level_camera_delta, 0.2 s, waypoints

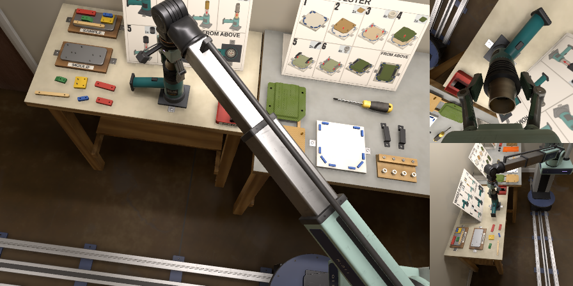R -63 900 632, -1 100 -1, -60 0 80, 70. Base. Camera 1860, 7 92 39, 100 -7 0

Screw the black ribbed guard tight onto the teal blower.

R500500500500492500500 B500500500
